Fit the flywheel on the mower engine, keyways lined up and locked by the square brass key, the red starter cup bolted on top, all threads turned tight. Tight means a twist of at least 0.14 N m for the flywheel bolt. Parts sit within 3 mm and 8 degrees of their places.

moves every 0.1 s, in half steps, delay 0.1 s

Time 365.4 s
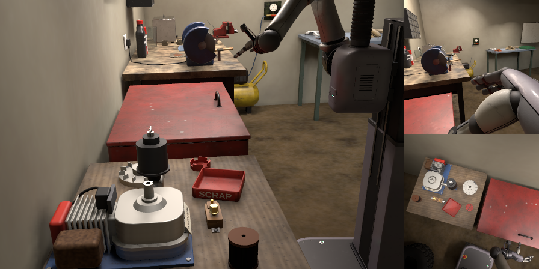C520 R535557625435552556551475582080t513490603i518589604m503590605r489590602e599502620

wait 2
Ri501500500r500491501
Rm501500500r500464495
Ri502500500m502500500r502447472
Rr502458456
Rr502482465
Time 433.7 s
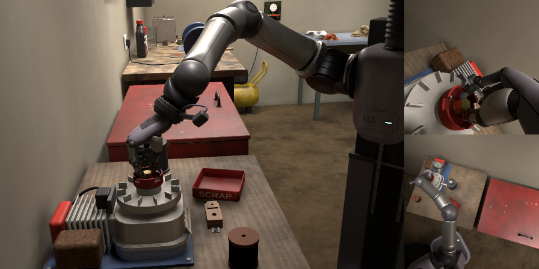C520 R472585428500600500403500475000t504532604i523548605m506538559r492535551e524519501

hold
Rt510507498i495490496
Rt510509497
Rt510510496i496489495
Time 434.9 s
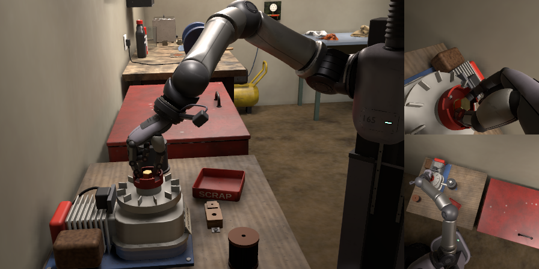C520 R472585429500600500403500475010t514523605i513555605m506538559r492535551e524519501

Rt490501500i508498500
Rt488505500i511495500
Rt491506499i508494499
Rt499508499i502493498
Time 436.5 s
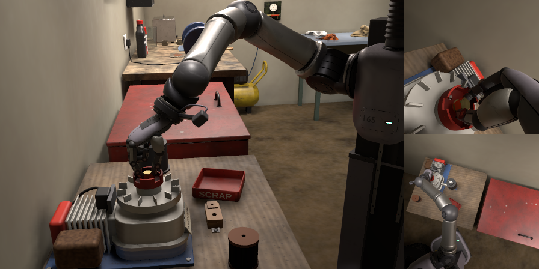C520 R471585429500600500403500475005t512527605i515551605m506538559r492535551e524519501

Rt503496500i498504500
Rt502496499i498504499
Rt498497499i502503499
Rt492500500i507500500
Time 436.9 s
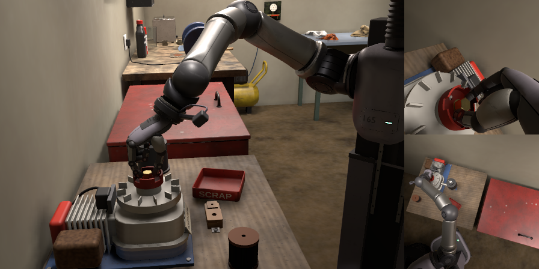C520 R472585429500600500403500475011t513523604i513555605m506538559r492535551e524519501

Rt488503500i511497500
Rt489506500i510494500
Rt495507500i504493500
Rt504510499i498491498
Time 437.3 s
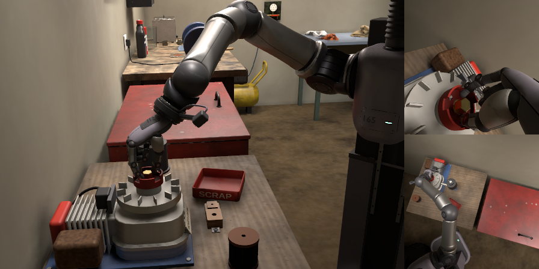C520 R471585429500600500403500475004t501528604i525550605m506538559r492535551e524519501

Rt509512498i494488496
Rt511508499i494490497
hold
Rt510507498
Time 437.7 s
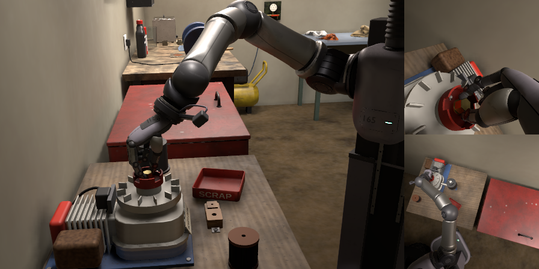C520 R471585429500600500403500475001t505530605i522549606m506538559r492535551e524519501

Rt510509498i496490496
Rt510510497i496490495
Rt509511496i495489495
Rt509512495
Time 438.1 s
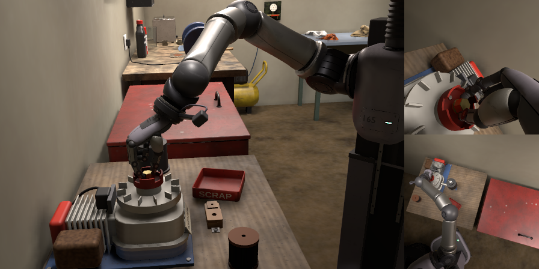C520 R471585429500600500403500475003t508528605i518551605m506538559r492535551e524519501

Ri497488495
Rt507513495
Rt503500500i499500500
Rt502498500i500503500
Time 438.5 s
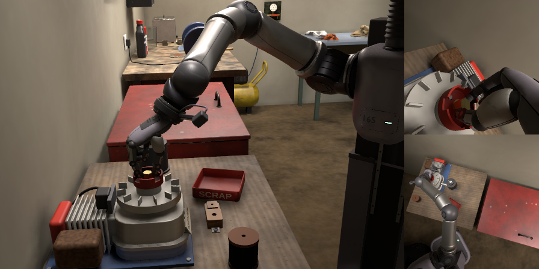C520 R471585429500600501403500475006t513526605i513552605m506538559r492535551e524519501

Rt501496500i499504500
Rt499497499i500503499
Rt494499500i505501500
Rt490502500i510498500
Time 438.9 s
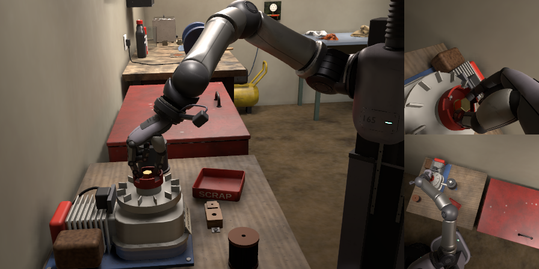C520 R472585429500600500403500475011t512523604i514555605m506538559r492535551e524519501

Rt488505500i511495500
Rt493506500i507494500
Rt500509499i500492499
Rt507511498i495489497
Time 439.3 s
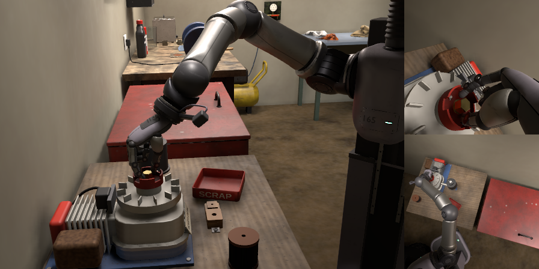C520 R471585429500600500403500475001t502529604i524549605m506538559r492535551e524519501

Rt510512498i494488496
Rt510507499i495491497
Rt510507499
Rt510508498
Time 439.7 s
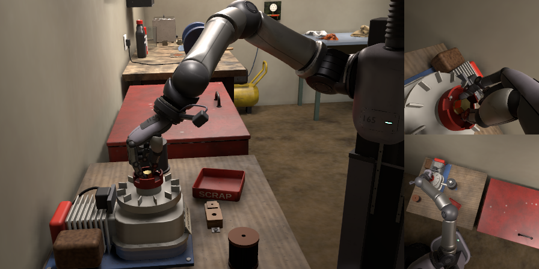C520 R471585429500600500403500475001t505530605i521549606m506538559r492535551e524519501

Rt510509497i496490495
Ri495490495
Rt510511496
Ri496488496
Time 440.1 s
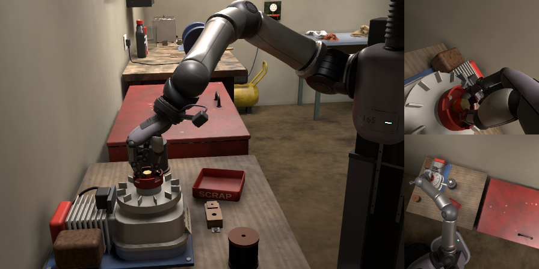C520 R471585429500600500403500475004t509528605i517551605m506538559r492535551e524519501

Rt508513495
hold
Rt502499499i500501499
Rt501496500i500504500
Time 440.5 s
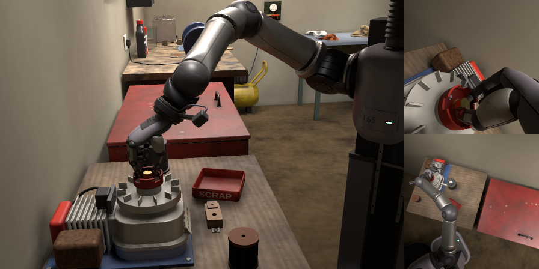C520 R471585429500600500403500475006t513526604i513552605m506538559r492535551e524519501

Rt500496500i499504500
Rt496498500i503503500
Rt491501500i508500500
R502500501t488504500i511496500
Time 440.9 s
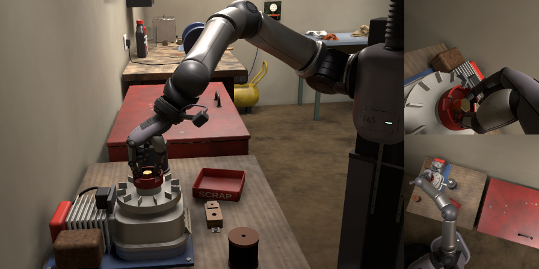C520 R472585429500600500403500475011t510523604i516555605m506538559r492535551e524519501

Rt490506500i509495500
Rt497507500i503493499
Rt505510499i497490498
Rt510512498i494487496
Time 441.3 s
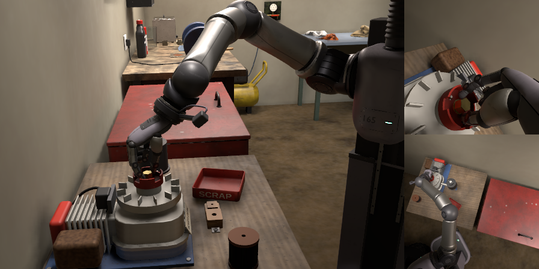C520 R471585429500600500403500475000t502531605i524548605m506538559r492535551e524519501

Rt511508499i495490497
hold
Rt510507498i495491496
Rt510508497
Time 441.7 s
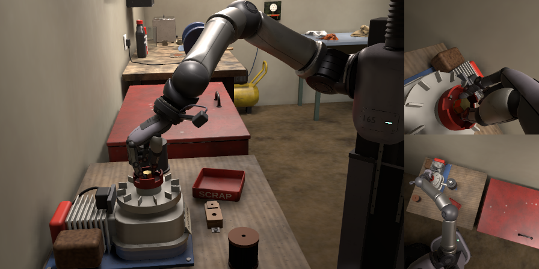C520 R471585429500600500403500475001t506530605i522549606m506538559r492535551e524519501

Rt510509496i495490495
Rt510511496i496489495
hold
Ri498488495
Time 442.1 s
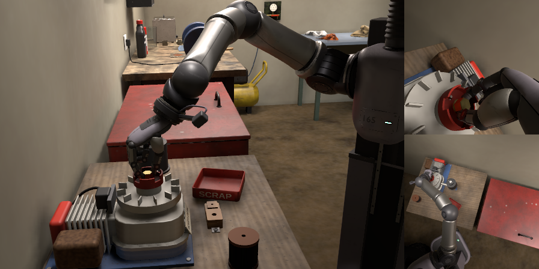C520 R471585429500600500403500475004t510527605i516551605m506538559r492535551e524519501

Rt507513495
Rt503500500i498500500
Rt502497499i499503500
Rt502496500i499505500
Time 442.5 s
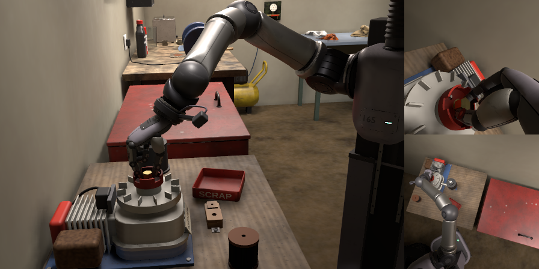C520 R471585429500600500403500475007t513525605i513553605m506538559r492535551e524519501

Rt499497499i501503499
Rt493499500i506501500
Rt489503500i510497500
Rt489506500i511495500
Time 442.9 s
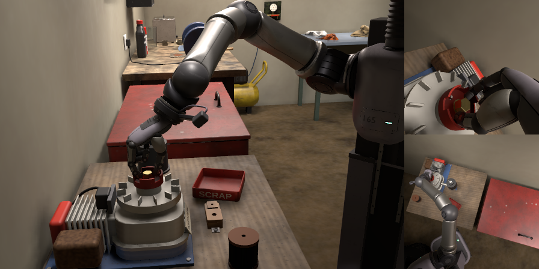C520 R471585429500600500403500475010t507523604i519555605m506538559r492535551e524519501

Rt494507500i506494500
Rt502509499i499492498
Rt508512499i494488497
Rt510512498i494488496
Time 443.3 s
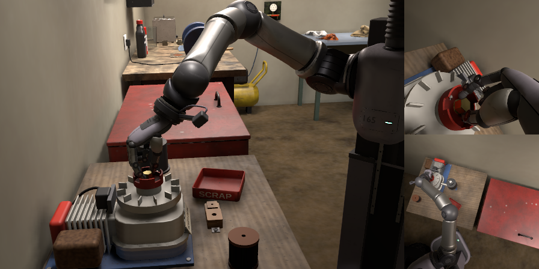C520 R471585429500600500403500475000t503531604i523548605m506538559r492535551e524519501

Rt510507499i495491497
Rt510507498
Rt510508498i495491496
Rt510509497
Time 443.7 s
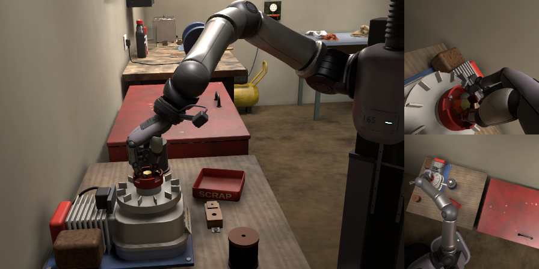C520 R471585429500600500403500475001t506529605i520549605m506538559r492535551e524519501

Rt510510496i496490495
Rt509511495i496489495
Rt509512495
Ri499488496
